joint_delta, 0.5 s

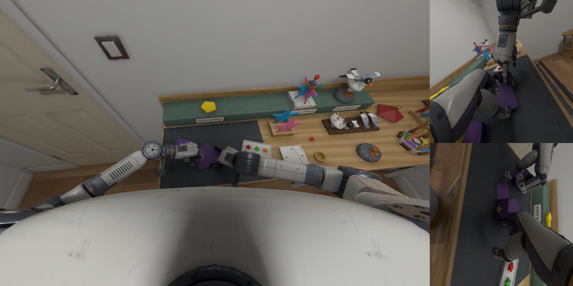R joints 27 38 -77 126 10 -76 13, 343 -81 30, 20 -36 -91, 48 85 -23, 40, tips 15 20 124, 26 109 121, 5 40 64, -10 37 58, -22 37 54. L joints 6 44 -43 108 94 -40 -55, 349 64 35, -9 -47 -88, -35 84 -41, 11, tips 14 -15 125, 21 -42 63, 5 -40 64, -10 -38 59, -21 -38 55. Torso joints 779. Base. Head 0 62. Camera 113 0 671, 46 0 -89, 0 -100 0

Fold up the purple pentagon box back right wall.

R503494497490506490495501t500501500i503501500m500499501r500500500l501500500 L484496504566431566493494t500494500i500500501m500500500r500499500l501500500 B500500500
